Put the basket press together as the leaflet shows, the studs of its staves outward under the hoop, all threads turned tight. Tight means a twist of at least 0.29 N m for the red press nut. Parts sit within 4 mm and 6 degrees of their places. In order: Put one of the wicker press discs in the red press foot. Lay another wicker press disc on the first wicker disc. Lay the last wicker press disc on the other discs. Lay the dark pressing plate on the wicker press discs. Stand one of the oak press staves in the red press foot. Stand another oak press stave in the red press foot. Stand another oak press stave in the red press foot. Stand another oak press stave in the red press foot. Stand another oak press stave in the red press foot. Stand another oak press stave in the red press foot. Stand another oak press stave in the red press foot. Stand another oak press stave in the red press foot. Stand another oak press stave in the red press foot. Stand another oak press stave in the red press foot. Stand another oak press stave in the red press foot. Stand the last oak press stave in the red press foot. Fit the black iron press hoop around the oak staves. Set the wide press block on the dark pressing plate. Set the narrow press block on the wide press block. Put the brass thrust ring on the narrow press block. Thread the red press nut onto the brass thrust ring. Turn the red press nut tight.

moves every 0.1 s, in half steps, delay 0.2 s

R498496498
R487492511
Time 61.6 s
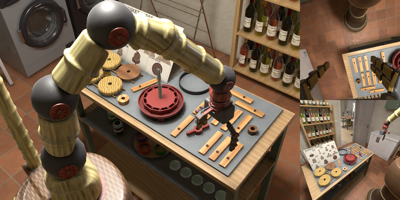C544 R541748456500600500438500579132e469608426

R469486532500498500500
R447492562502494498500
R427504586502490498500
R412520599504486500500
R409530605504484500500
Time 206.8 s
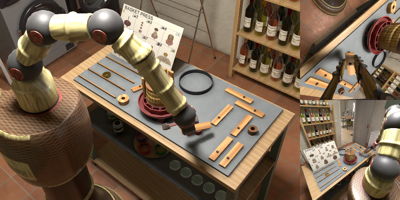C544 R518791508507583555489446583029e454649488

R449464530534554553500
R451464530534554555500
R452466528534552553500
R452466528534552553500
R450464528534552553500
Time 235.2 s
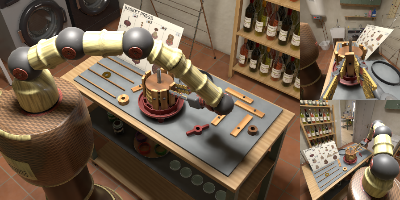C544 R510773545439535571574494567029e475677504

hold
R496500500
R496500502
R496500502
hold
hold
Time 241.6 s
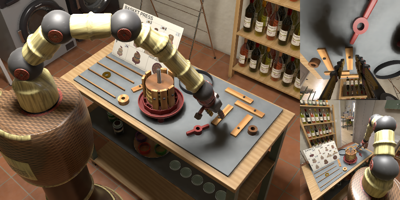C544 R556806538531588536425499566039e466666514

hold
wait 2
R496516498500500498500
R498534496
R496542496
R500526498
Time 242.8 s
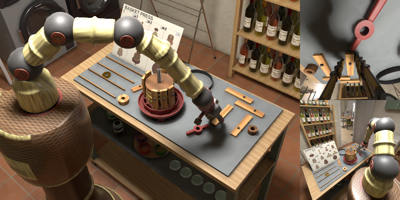C544 R556814538531588536425500566039e467672514

R496500500
hold
hold
R498500498
hold
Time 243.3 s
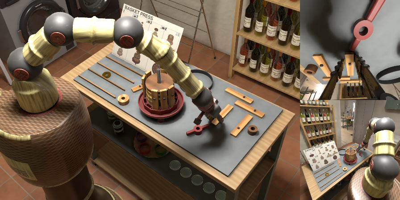C544 R556814538531588536426499567031e467672514

hold
hold
hold
hold
hold
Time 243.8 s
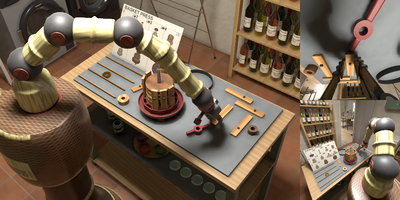C544 R556814538531588536426499567029e468672514

R498470498
R494438503496498500500
R477412532486492503500
R453414562473488508500
R443422584463484509500
R443430588461482511500
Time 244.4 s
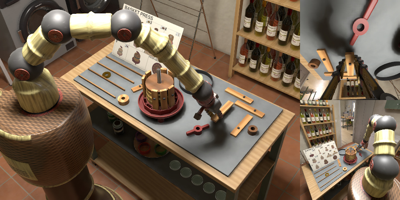C544 R554803541529590532423502564029e464658520

R445434586461482513500
R447434580459482515500
R443428580451478516500
R439418583443474515500
R435410589434472517500
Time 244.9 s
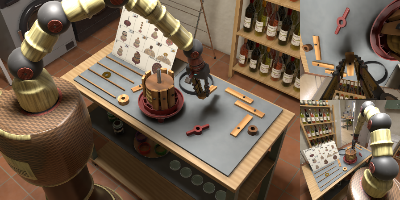C544 R540787562517599503414513549029e456643543

R433408589430472518500
R429414585428470520500
R427418580426468520500
R420426576426468520500
R410436573426468520500
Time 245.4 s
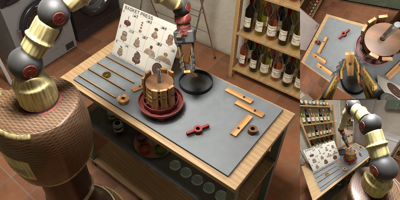C544 R523767584508587451403517515029e446646572

R392462565428470518500
R381486559432472517500
R381520536447478514500
R394546517463486511500
R431550486479494506500
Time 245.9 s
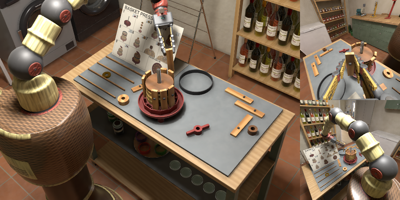C544 R498758601515547413401500483029e433662597

R471540462
R499522458
R504510470502500500500
hold
R498498498
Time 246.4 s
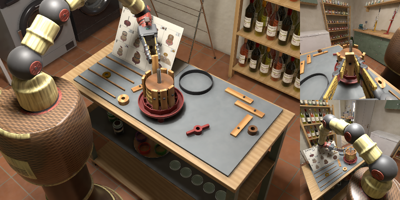C544 R487768596518536408402494479029e431667600

hold
hold
hold
hold
hold
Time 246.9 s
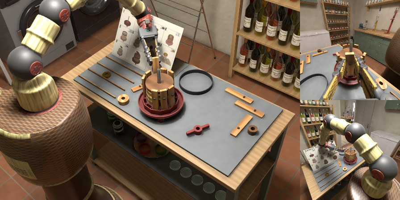C544 R487768596518536409402495478029e431667600

R500496496
hold
R500496496
hold
hold
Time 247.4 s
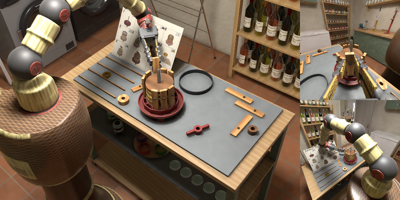C544 R487768595518536409402495478029e431667599

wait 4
R497508494500502502500
R493520489498502504500
R495524490
R497516492
R498508494
R498504494
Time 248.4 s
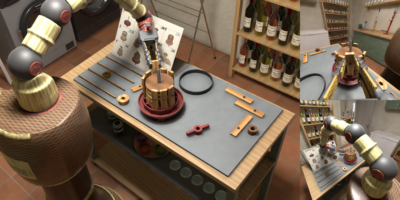C544 R487773594517536408402493479029e432670600

hold
hold
hold
hold
hold
R502498500
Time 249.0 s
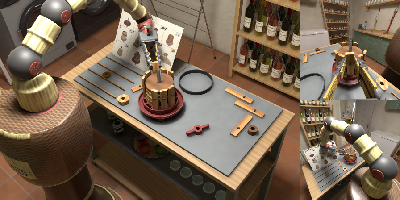C544 R487773594517535408402493479029e432671600

R504498504
R505498506
R504498504
R502498500502500498500
R498500496506500498500
R497500492508500497500
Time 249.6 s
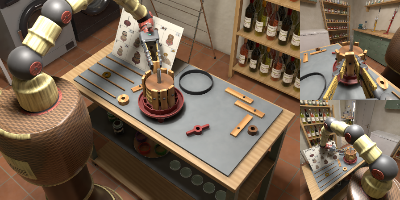C544 R488774595516535408402492480029e433672600

R497500490508500497500
R497502488508500499500
R497502488508500499500
R495504488508500497500
R495504490506500498500
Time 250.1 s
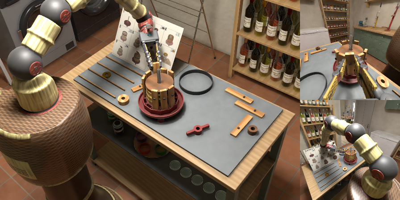C544 R487775593517541410402495479029e433668598

R495506490506500498500
R495508490506500498500
R497508490
R497508494
R496508496
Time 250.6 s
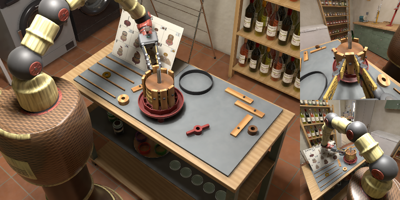C544 R487777591518546413402499479029e432665597

R496510496
R496508496500500502500
hold
hold
R496498498500500500510
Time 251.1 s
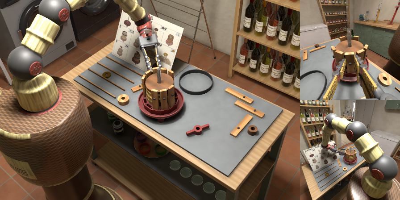C544 R486780591518546413402499479029e433666597

R496498498500500502507
R498496498500500502500
R498496498
hold
hold
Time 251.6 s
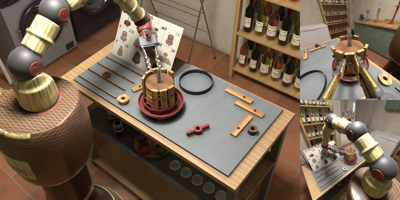C544 R486780591518547413402499479031e432666597

hold
hold
R494484524
R488468545
R491432541
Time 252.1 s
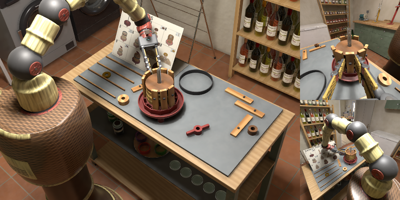C544 R486780591518547413402499479036e432666598

R495408516
R498402500
R498422494
R500450496
R502474500
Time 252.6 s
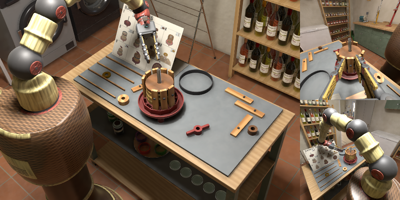C544 R485762597518547414402499479036e427654595

R500490500
hold
hold
hold
hold
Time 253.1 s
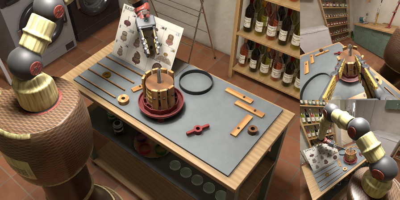C544 R485757598518547413402499479036e427653595

hold
B500499500
B499494500
B497487500
B495478500
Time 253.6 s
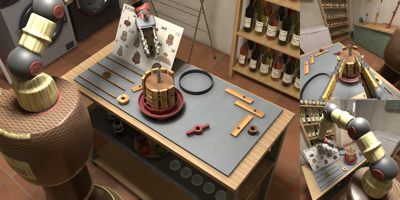C544 R485757597518547413402499479036e428653594

B494471500
B493463500
B491457500
B490451500
B489446500
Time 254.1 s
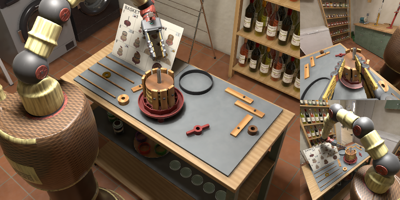C544 R496757588518547413402499479036e440652584

B488442499
B487438499
B487436500
B487434500
B487434500
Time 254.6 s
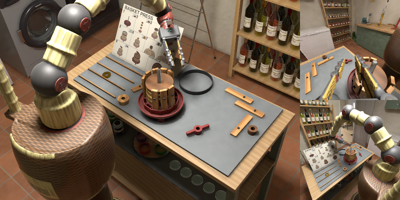C544 R518757568518547413402499479036e462652564

B487434499
B487436500
B487438500
B488442500
B489446499
